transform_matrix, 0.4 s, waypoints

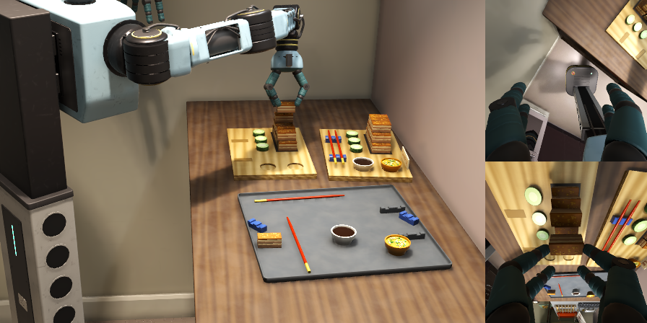R 560 -140 138, -20 -28 -94, 81 -58 0, 44, tips 19 -30 131, 19 31 131, -19 25 131, -19 -25 131. L 349 220 335, 0 0 -100, 0 -100 0, 112, tips 19 66 131, 19 -66 131, -19 -66 131, -19 66 131. Base. Camera -676 -1403 789, 59 69 -43, 76 -65 2
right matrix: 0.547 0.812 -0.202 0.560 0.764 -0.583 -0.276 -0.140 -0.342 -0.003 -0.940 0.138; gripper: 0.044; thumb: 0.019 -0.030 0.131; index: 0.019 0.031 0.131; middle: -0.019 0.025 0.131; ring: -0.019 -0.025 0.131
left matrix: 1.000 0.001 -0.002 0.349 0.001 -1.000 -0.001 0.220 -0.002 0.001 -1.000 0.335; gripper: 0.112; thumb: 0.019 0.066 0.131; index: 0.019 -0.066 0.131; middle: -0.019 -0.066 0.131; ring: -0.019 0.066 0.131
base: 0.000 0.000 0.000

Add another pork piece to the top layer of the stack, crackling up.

right matrix: 0.540 0.817 -0.201 0.561 0.768 -0.576 -0.279 -0.139 -0.344 -0.004 -0.939 0.110; gripper: 0.029; thumb: 0.019 -0.025 0.131; index: 0.019 0.022 0.129; middle: -0.019 0.022 0.130; ring: -0.019 -0.022 0.130
left matrix: 1.000 0.001 -0.001 0.349 0.001 -1.000 -0.001 0.220 -0.001 0.001 -1.000 0.335
